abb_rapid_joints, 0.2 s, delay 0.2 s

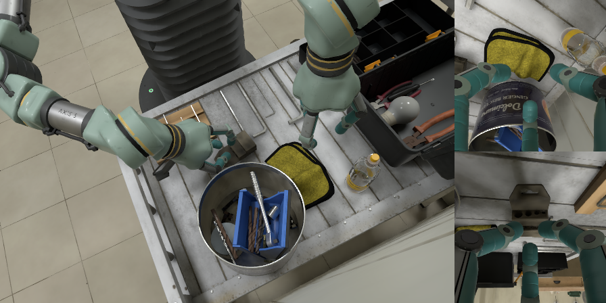R joints 69 32 -74 77 -103 83 37, 560 -87 52, -6 57 -82, -91 31 29, 20, tips 0 -17 147, 16 9 147, -15 9 147. L joints 87 9 -77 55 -142 113 67, 660 69 151, 14 0 -99, 50 86 7, 48, tips 0 32 147, 27 -16 147, -27 -16 147. Torso joints 208. Base. Camera 858 -147 643, -43 9 -90, 44 89 -12
T_ROB_R: MoveAbsJ [69.4,32.3,-74.4,77.3,-102.7,83.4,36.9], vmax, fine, tool0;
T_ROB_R: g_MoveTo 19.7;
T_ROB_R: Set_thumb [0.0,-17.5,146.8];
T_ROB_R: Set_index [16.1,9.2,146.7];
T_ROB_R: Set_middle [-15.3,8.7,146.8];
T_ROB_L: MoveAbsJ [87.3,8.8,-77.3,54.6,-142.3,113.0,67.0], vmax, fine, tool0;
T_ROB_L: g_MoveTo 47.6;
T_ROB_L: Set_thumb [0.0,32.3,146.8];
T_ROB_L: Set_index [27.2,-15.9,146.6];
T_ROB_L: Set_middle [-27.2,-15.9,146.6];
Set_torso [208.1];
Set_base [0.0,0.0,0.0];

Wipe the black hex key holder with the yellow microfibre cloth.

T_ROB_R: MoveAbsJ [67.1,31.5,-74.7,75.1,-102.8,81.4,35.3], vmax, fine, tool0;
T_ROB_R: g_MoveTo 19.8;
T_ROB_R: Set_thumb [0.0,-17.6,147.0];
T_ROB_R: Set_index [15.3,8.8,146.8];
T_ROB_R: Set_middle [-15.8,8.7,147.1];
T_ROB_L: MoveAbsJ [87.2,8.8,-77.3,54.7,-142.3,113.0,67.1], vmax, fine, tool0;
T_ROB_L: Set_thumb [0.0,32.2,146.9];
T_ROB_L: Set_index [27.5,-16.4,146.7];
T_ROB_L: Set_middle [-27.5,-16.4,146.7];
Set_base [0.1,0.1,0.0];
